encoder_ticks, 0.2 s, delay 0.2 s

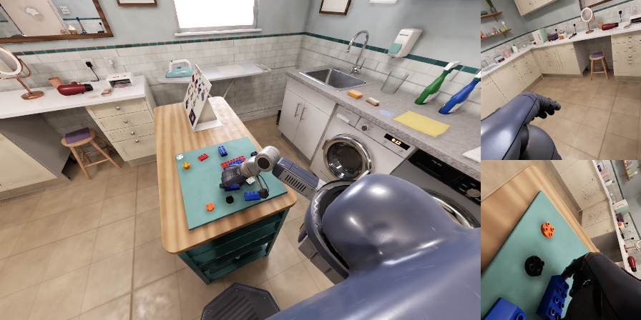R joints 82 49 -89 109 66 -63 -54, 454 -234 32, 33 -14 -93, 39 92 0, 41, tips 15 8 125, 15 85 126, 6 43 74, -9 40 66, -21 39 60. L joints -37 -58 133 139 96 -89 27, 233 389 246, 35 -17 -92, -79 -58 -19, 96, tips 15 12 123, 21 -106 124, 4 -106 125, -13 -107 122, -28 -104 102. Torso joints 587. Base. Head -33 45. Camera 99 -44 591, 59 -39 -71, -55 -84 0
2985,2609,1032,3290,2795,1327,1436,41,15,8,125,15,85,126,6,43,74,-9,40,66,-21,39,60,1630,1388,3561,3627,3144,1030,2355,96,15,12,123,21,-106,124,4,-106,125,-13,-107,122,-28,-104,102,587,0,0,2048,1670,2563

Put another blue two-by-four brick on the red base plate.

2964,2649,1069,3312,2824,1303,1473,23,16,36,121,17,59,122,7,43,71,-9,40,63,-21,39,57,1630,1389,3560,3627,3143,1030,2354,96,15,12,123,21,-106,124,4,-106,125,-13,-107,122,-28,-104,102,588,0,0,2048,1670,2563
